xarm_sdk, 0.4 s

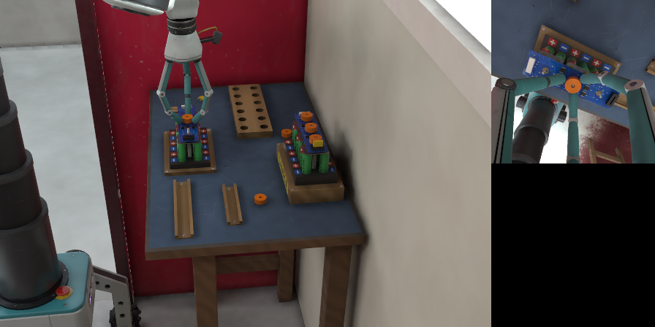R 435 -32 98, 0 1 -100, -11 -99 -1, 25, tips 0 -20 199, 16 10 200, -16 9 200. Camera 410 -1320 804, 10 83 -55, 99 -12 -1
arm.set_servo_cartesian([435.2, -31.5, 98.2, -179.7, 0.1, -6.2])
arm.set_gripper_position(123)
arm.move_thumb(0.0, -19.8, 199.3)
arm.move_index(16.3, 9.6, 199.7)
arm.move_middle(-16.0, 9.5, 199.6)

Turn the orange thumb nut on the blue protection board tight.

arm.set_servo_cartesian([434.7, -32.2, 98.3, -180.1, 0.0, -38.5])
arm.set_gripper_position(28)
arm.move_thumb(0.0, -14.5, 199.3)
arm.move_index(9.8, 6.0, 197.9)
arm.move_middle(-9.7, 5.7, 198.0)
